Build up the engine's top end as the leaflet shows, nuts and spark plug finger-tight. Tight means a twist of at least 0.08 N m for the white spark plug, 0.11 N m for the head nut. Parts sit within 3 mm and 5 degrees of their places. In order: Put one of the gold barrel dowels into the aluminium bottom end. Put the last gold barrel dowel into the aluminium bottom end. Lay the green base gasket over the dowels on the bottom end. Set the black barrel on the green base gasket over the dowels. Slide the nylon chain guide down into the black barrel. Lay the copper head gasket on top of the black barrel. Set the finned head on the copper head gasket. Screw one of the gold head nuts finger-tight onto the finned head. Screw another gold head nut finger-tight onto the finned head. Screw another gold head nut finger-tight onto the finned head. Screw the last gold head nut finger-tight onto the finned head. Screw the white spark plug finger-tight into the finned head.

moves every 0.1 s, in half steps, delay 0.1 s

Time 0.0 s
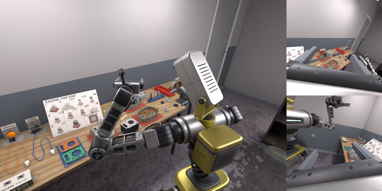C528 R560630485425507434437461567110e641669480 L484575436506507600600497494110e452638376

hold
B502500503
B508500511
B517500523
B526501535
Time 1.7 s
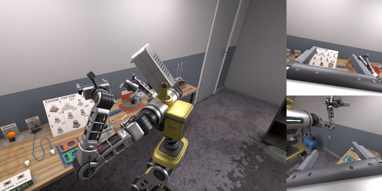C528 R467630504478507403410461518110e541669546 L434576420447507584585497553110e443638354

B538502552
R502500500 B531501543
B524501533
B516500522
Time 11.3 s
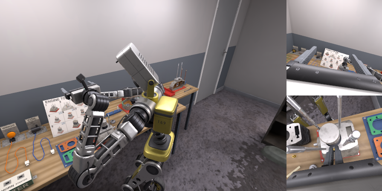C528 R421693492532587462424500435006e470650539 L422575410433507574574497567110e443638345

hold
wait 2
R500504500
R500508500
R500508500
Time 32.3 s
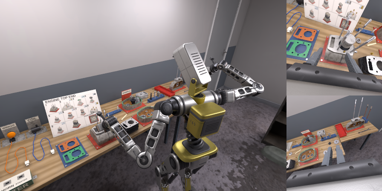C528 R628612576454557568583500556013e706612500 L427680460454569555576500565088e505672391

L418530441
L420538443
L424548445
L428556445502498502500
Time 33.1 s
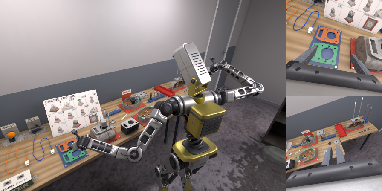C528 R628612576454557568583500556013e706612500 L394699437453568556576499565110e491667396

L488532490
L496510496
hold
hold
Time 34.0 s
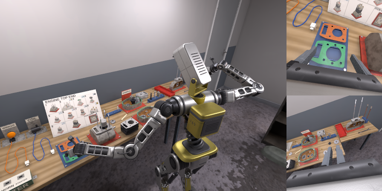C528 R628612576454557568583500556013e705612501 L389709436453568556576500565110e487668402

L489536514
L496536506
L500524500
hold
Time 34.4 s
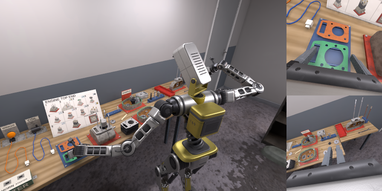C528 R628612576454557568583500556013e706612501 L386717439453568556577500564110e483668408

hold
L500500500
L500500500500500500489
hold
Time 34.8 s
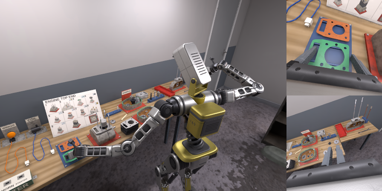C528 R628612576454557568583500556013e705612501 L386718439453568556577500564110e483668408

hold
hold
L500500500500500500496
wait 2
L500486500
L500468500
L500442502
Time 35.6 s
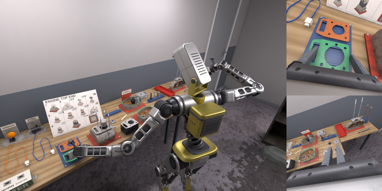C528 R628612576454557568583500556013e705612501 L386717439453568556577500564101e483668407

L504422504e507490474
L508406510
L511400516
L515398527
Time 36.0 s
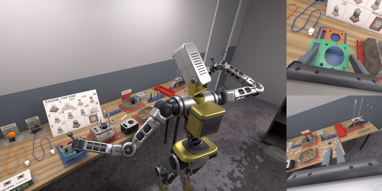C528 R628612576454557568583500556013e705612501 L387702440453568556577500564101e485666402

L521402533
L528406541e499486488
L532410549e496490494
L538418558
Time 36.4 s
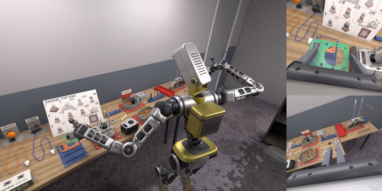C528 R628612576454557568583500556013e705612501 L391680447453568556577500564101e485662397

L543424562
L549432568
L553442572
L557454576
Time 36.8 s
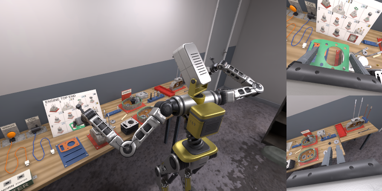C528 R628612576454557568583500556013e705613501 L401664460453568556576500564101e483659397

L563464579
L569482577
L571496573
L562512561
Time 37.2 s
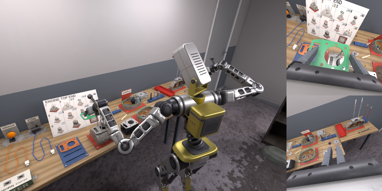C528 R628612576454557568583500556013e705613501 L415656476453568556576500564101e480657398

L548520544
L527516523
L510506506
hold
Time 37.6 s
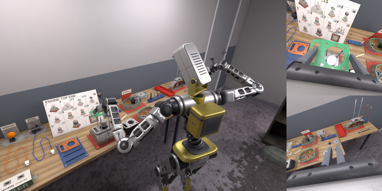C528 R628612576454557568583500556013e705613501 L425659486453568556577500564101e480657399

hold
hold
L500500500
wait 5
L498512500
L498524500
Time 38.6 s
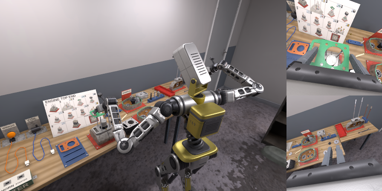C528 R628612576454557568583500556013e705613501 L425659486453568556577500564101e480657399

L498528500
L500524500
L500516500
hold
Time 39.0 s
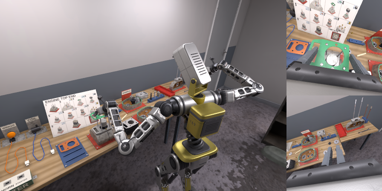C528 R628612576454557568583500556013e705613501 L425665486453568556577500564101e482659398

hold
hold
L500526500
L500554500
L500568500
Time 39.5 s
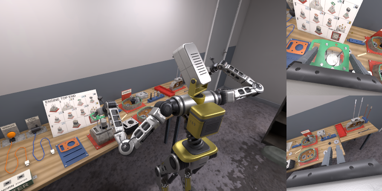C528 R628612576454557568583500556013e705613501 L425667486453568556577500564101e483660398

L500566500
L500566500
L500566500
L500568500e520514497
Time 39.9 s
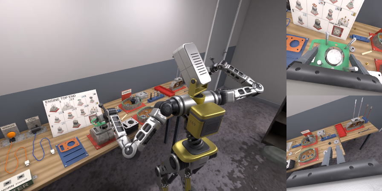C528 R628612576454557568583500556013e705613501 L425681486453568556577500564101e488665397

L502564500
L502546498
L500526500
L500510500
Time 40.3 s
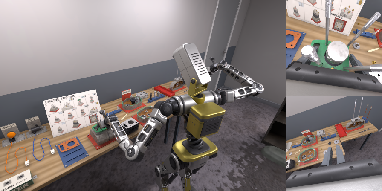C528 R628612576454557568583500556013e705612501 L425694486453568556577500564101e492668396

hold
hold
L500502500500500500510
hold
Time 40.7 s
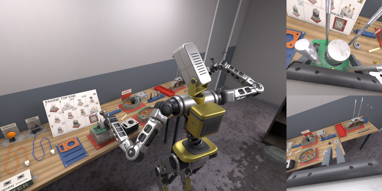C528 R628612576454557568583500556013e705612501 L425695486453568556577500564101e493669397

hold
hold
L500500498
L500490496
L502478496500500498500
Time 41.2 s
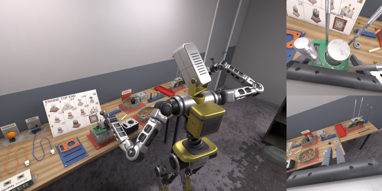C528 R628612576454557568583500556013e705612501 L425695485453568556577500564110e493669397

L508458496500508498500
L510444494498518498500
L512432493496528498500
L516424491494534496500
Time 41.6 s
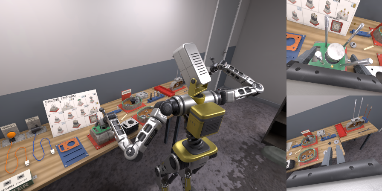C528 R628612576454557568583500556013e705612501 L427686484459569560582500557110e491665394

L520412493492542496500
L522402493490552496500
L526396497488558497500
L532398503488562497500
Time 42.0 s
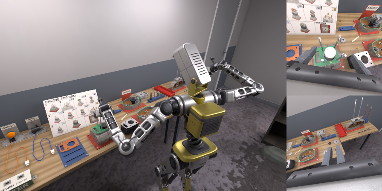C528 R628612576454557568583500556013e705612501 L431666482482574565596500527110e483655393

L545416522486566499500
L558446538486570499500
L568500547486568501500
L574546545488564503500
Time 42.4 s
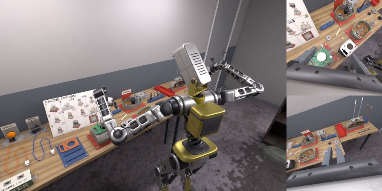C528 R628612576454557568583500556013e705612501 L442651488513580558597500477110e470641400

L576574539490560504500
L575582535492556506500
L571584531494550506500
L567586529494540506500
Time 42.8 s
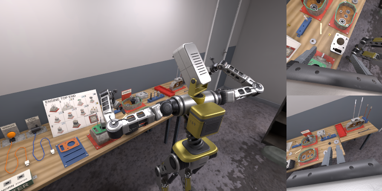C528 R628612576454557568583500556013e705612501 L458667496532585541578500438110e465633406

L561590529496524502500
L555590526500508500500
L541578520
L525562513
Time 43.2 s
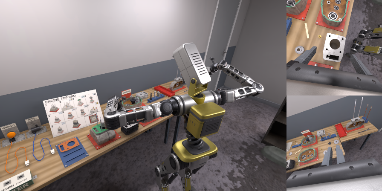C528 R628612576454557568583500556013e705612501 L471685501537587533568499426110e462624412

L512536506
hold
hold
hold
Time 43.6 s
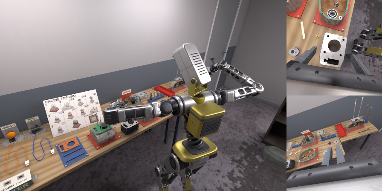C528 R628612576454557568583500556013e705612501 L473692502537586534568500427110e460620416

hold
L511520514e491478528
L523538525e486456555
L517546519
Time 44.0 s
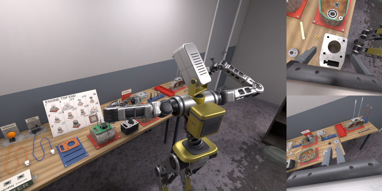C528 R628612576454557568583500556013e705613501 L475694504537586534568500427110e460619418

L504546506
L500546500e494486540
L500542500e496486540
Re500502500 L498526500500500502500e497494524
